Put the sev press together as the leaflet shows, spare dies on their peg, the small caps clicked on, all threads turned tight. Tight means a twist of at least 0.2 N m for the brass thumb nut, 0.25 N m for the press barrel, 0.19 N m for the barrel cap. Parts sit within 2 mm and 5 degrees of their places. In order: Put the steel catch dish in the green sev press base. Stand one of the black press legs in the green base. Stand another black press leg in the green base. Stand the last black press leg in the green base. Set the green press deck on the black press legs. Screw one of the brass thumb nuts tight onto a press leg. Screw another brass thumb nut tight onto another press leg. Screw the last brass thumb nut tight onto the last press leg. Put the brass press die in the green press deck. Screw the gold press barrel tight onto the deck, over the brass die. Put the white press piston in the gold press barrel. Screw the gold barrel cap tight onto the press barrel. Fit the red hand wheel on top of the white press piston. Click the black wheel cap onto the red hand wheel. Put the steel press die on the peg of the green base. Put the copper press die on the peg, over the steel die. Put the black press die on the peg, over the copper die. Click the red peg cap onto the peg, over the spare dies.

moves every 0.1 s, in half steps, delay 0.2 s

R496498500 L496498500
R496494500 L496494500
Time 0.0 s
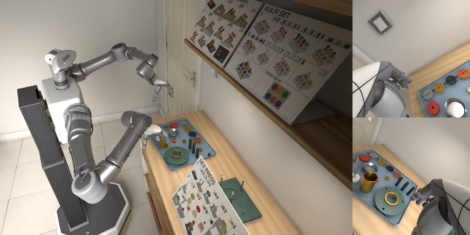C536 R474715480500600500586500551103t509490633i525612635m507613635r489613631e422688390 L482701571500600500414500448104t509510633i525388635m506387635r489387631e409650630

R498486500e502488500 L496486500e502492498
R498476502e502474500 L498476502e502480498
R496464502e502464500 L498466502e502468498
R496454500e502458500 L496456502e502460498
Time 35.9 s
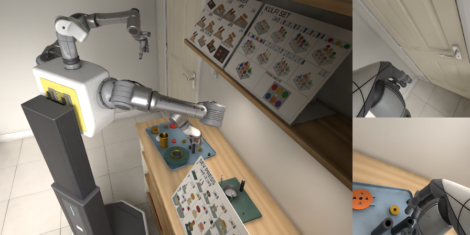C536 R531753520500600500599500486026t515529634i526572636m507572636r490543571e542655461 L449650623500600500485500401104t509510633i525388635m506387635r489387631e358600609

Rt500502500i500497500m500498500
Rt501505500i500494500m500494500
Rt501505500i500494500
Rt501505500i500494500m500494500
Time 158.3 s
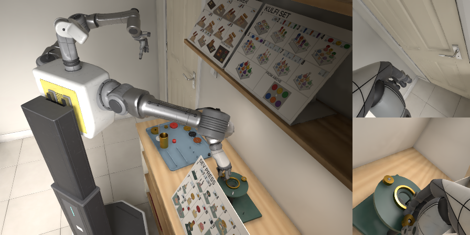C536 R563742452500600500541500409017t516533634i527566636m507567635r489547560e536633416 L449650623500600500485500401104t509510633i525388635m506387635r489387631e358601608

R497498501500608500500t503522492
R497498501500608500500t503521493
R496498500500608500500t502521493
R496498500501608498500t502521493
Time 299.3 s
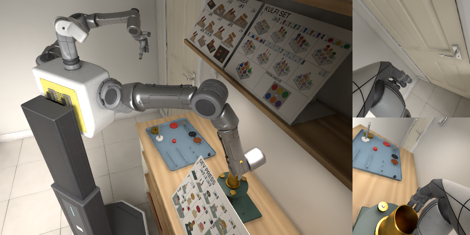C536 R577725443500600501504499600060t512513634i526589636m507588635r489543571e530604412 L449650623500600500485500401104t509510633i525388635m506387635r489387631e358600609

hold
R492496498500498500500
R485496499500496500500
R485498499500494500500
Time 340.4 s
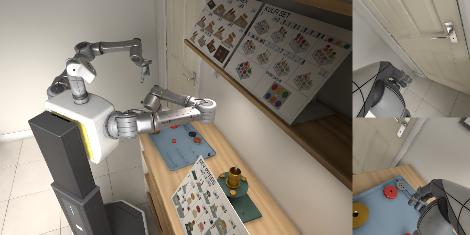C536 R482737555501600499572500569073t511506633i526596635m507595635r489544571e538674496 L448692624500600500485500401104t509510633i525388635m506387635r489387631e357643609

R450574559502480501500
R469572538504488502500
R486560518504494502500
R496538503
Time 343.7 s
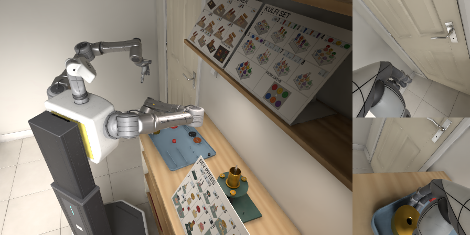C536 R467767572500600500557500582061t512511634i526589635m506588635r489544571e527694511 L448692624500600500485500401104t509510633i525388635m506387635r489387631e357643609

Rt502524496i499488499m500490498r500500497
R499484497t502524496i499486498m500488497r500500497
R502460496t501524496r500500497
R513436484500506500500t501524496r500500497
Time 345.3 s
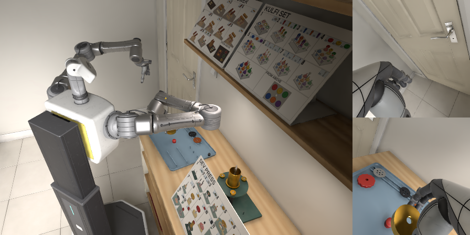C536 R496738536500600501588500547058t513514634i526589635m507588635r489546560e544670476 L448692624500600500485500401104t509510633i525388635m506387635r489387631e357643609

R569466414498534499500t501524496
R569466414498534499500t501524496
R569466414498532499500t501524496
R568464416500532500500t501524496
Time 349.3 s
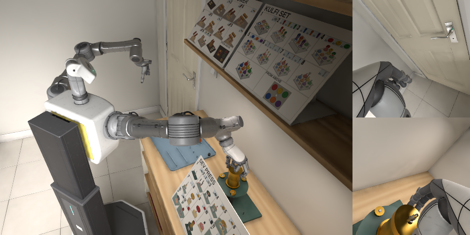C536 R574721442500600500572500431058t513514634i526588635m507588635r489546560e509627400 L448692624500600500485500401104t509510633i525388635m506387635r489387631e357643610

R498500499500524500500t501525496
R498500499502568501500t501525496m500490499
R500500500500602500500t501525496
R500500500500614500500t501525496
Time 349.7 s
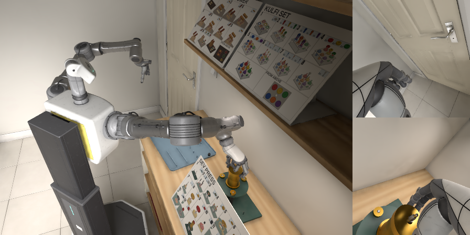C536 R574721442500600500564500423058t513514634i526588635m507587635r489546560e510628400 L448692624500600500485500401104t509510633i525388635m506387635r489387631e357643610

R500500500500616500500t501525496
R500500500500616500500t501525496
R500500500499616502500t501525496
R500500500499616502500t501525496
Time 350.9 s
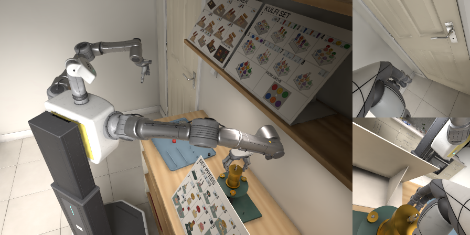C536 R575721442500600499401500517057t513514634i526589635m506588636r489546560e528643414 L448692624500600500485500401104t509510633i525388635m506387635r489387631e357643610

R500500496504618497500t501524496
R500500496502616496500t501524496
R499500497501616498500t501524496
R497500496501616498500t501524496e430452458
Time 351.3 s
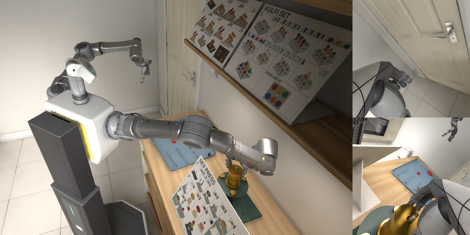C536 R575721442499600499445500584057t513514634i526589635m507588636r489546560e520635407 L448692624500600500485500401104t509510633i525388635m506387635r489387631e357643610

R497500496501616498500t501525496
R497500496500616496500t501525496
R497500496499592497500t501525496
R497500496501550498500t501525496
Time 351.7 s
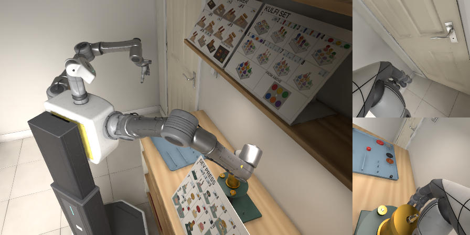C536 R575721442499600500523501597057t513514634i527588635m507588636r489546560e506625399 L448692624500600500485500401104t509510633i525388635m506387635r489387631e357643610

Rt501524496
Rt501525496
Rt501525496
R498498499500500500500t501524496
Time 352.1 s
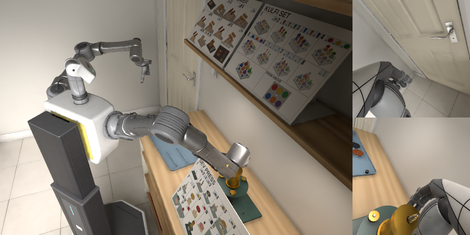C536 R575721442499600500553500585057t513514634i526588635m506588636r489546560e498620396 L448692624500600500485500401104t509510633i525388635m506387635r489387631e358643610

Rt501524496
Rt501524496
Rt501525496
Rt500515498i499492499m500494499
R499500497498496499500t500502500i500499500m500499500
R499502497498494499500t500499500i500501500m500501500
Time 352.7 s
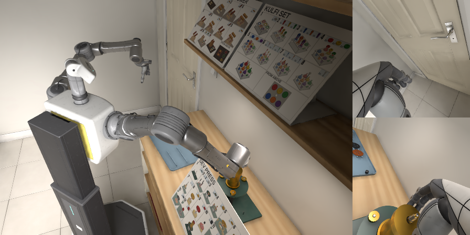C536 R575721442499600501553500585057t513514634i526589635m506588636r489546560e498620396 L448692624500600500485500401104t509510633i525388635m506387635r489387631e357643610

R499502497499492497500
R498500499501474498500t500499500i500501500m500501500
R497498501500436500500m500501500
R497498501500402500500t499496500i500504500m500504500
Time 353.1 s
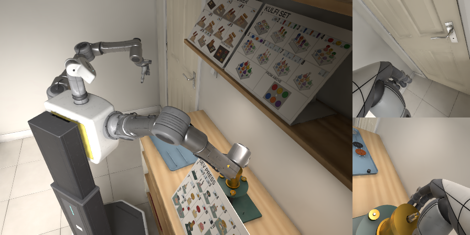C536 R575722442500600500549500587061t512512634i527591635m506589636r489546560e499620396 L448692624500600500485500401104t509510633i525388635m506387635r489387631e357643610

R497498501499388502500t499496500m500505500r500498504
R497498501499384502500i499503500m500503500r500499506
R497498501499386502500t500499500i499500500r500499506
R496500500499386502500i499499500r500499506
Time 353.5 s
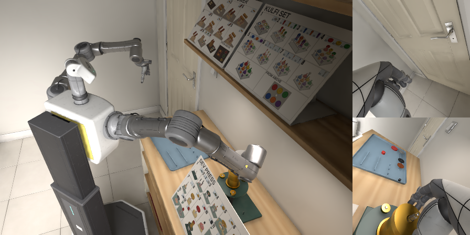C536 R575722442501600500483500599069t512509634i526594635m506594636r489545563e509626400 L449692624500600500485500401104t509510633i525388635m506387635r489387631e357643610

R496498500499386502500r500499505
R496498500497384501500i500499500
R496498500497384501500
R497498501496386503500
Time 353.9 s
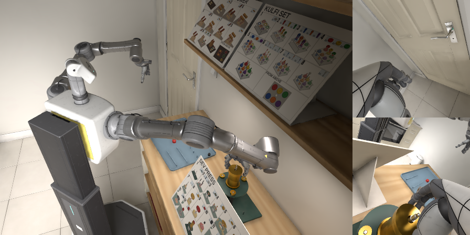C536 R575722442501600501417500556069t512508634i525594635m506594636r489544570e522636408 L449692624500600500485500401104t509510633i525388635m506387635r489387631e357643610

R497498501496386503500
R496498500497386501500
R496496500498386499500
R496496500498386499500
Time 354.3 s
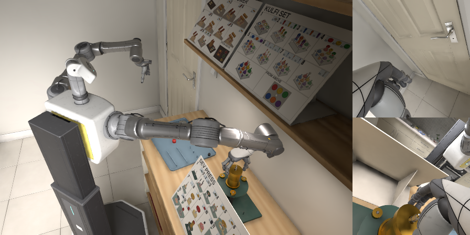C536 R575722442500600501402500478069t512508634i526593635m506594636r489544571e529643415 L449692624500600500485500401104t509510633i525388635m506387635r489387631e357643610

R496496500498386499500
R498496499498384499500
R498496499498384499500e474478472
R498496499498386499500
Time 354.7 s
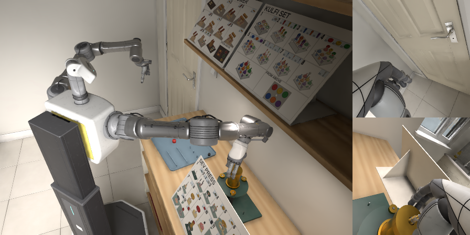C536 R575722442500600501449501414069t512508634i526593635m506594636r489544571e527641414 L448692624500600500485500401104t509510633i525388635m506387635r489387631e357643610

R497496501498386499500
R496496498498386499500
R496496500501384498500
R496496500503384499500t500501500e428460448
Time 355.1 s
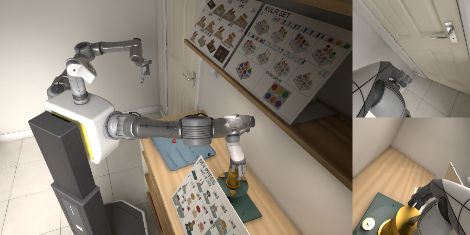C536 R575722442499600500527500404069t512508634i526593635m506594636r489544571e520634408 L449692624500600500485500401104t509510633i525388635m506387635r489387631e357643610

R496496500501384498500
R496496500503386499500
R496496500502388501500e433478460
R496496500503402499500e451482474
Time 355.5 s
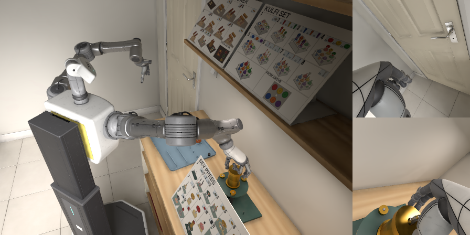C536 R575722442499600499589500454069t512508634i526593635m506594636r489544571e506626398 L448692624500600500485500401104t509510633i525388635m506387635r489387631e357643610

R498494499504442497500
hold
R497498501504496497500
hold
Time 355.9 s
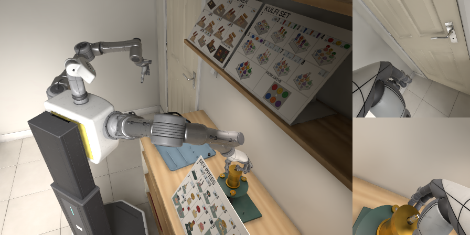C536 R575722442499600499600501507069t512509634i526593635m506594636r489544571e496622393 L448692624500600500485500401104t509510633i525388635m506387635r489387631e357643610

R496496498
hold
hold
hold
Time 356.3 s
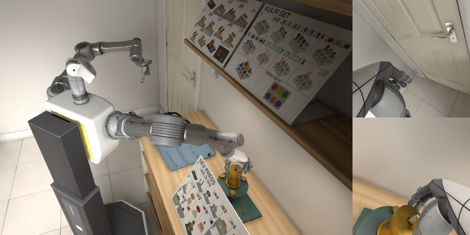C536 R575722442500600500600500508069t512509634i526593635m506594636r489544571e496622392 L449692624500600500485500401104t509510633i525388635m506387635r489387631e357643610

hold
R495498502
hold
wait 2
R496496498500502500500t500502500i500498500m500497500
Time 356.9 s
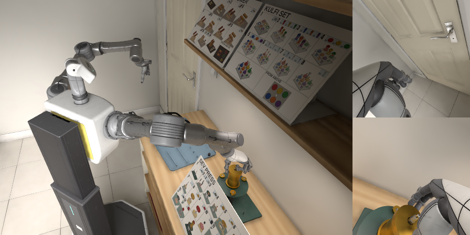C536 R575722442500600500600500508069t512509634i526593635m506594636r489544571e496622392 L449692624500600500485500401104t509510633i525388635m506387635r489387631e357643610

R496496498500504500500t501504500i500495500m500495500
R497498501500506500500t501504500i500495500m500495500
R497498501500506500500t501504500i500495500m500495500
Rt500499500i500495500m500495500
R496498498500512500500t500503500i500499500m500498499
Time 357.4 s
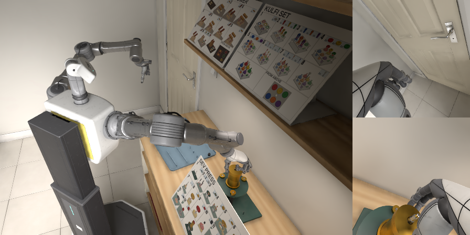C536 R575722442500600500600500505062t512511634i526589635m506590636r489544571e496622393 L448692624500600500485500401104t509510633i525388635m506387635r489387631e357643610

R496498500499548502500t501513499i499495499m500494498r500500498
R496498500500588500500t502523497i499491499m500491497r500500497
R497498501498610499500t501524497i499488499m500488498r500500497e570528539
R500498500498614499500t502524497i499487499m500487498r500500497
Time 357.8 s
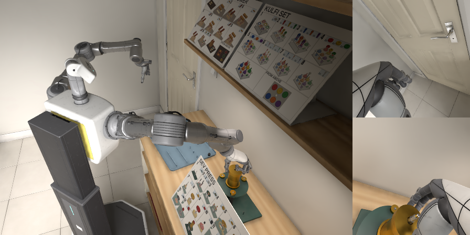C536 R575722442499600500600501490061t512511634i526588635m506588635r489544571e498622394 L449692624500600500485500401104t509510633i525388635m506387635r489387631e357643610

R500498500498616499500t501524497r500500497
R498498499497616501500t502525497r500500497
R497498501497614501500t502526496r500501497
R497498501497614501500t502526496r500501497
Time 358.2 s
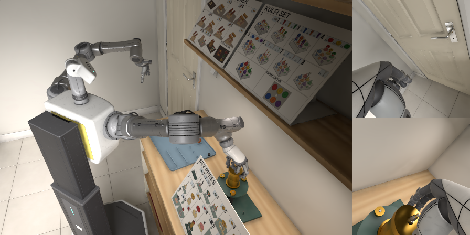C536 R575722442500600501563501422058t512512634i526587635m506587635r489544566e511627402 L449692624500600500485500401104t509510633i525388635m506387635r489387631e357643610

R498498499499616502500t502526496r500501497
R498498499499616502500t502526496r500501497
R498498499500616500500t502525496
R498498499500614500500t502525496r500501499
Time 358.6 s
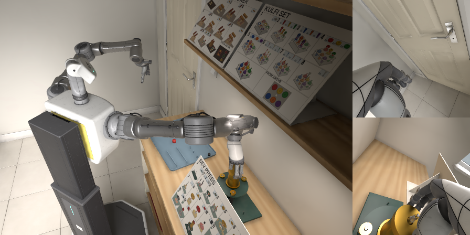C536 R575722442500600500487500401058t512512634i526587635m506587636r489545562e523636411 L449692624500600500485500401104t509510633i525388635m506387635r489387631e357643610

R498498499500616500500t502525496
R496498498500614500500t502525496
R496498498500616500500t502525496
R496498498500614500500t502525496
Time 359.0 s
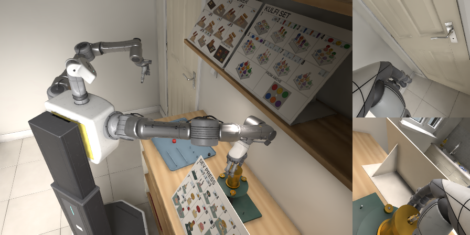C536 R575722442500600500419500441058t512512634i526587635m506587636r489546561e529643416 L449692624500600500485500401104t509510633i525388635m506387635r489387631e357643610

R497498496500614500500t502525496
R497496496501616498500t502525496
R496496498503616499500t502525496e464466465
R496498498503616499500t502525496
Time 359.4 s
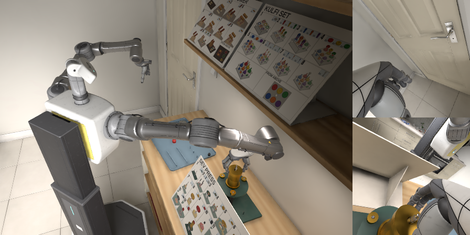C536 R575722442500600499402500518058t512512634i526587635m506587636r489546561e527642414 L449692624500600500485500401104t509510633i525388635m506387635r489387631e357643610

R496498498504616497500t502525496
R496496498501616498500t502525496
R496496498501616498500t502525496e432448461
R496496498501616498500t502525496
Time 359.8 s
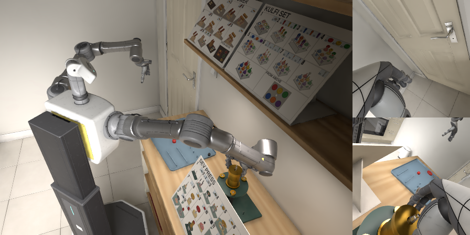C536 R575722442499600499446500584058t512512634i526587635m506587636r489546561e518633406 L449692624500600500485500401104t509510633i525388635m506387635r489387631e357643610

R496496498502616496500t502525496
R496496498501608498500t502525497
R495496497501570498500t502526496
R495496497499530497500t502526496
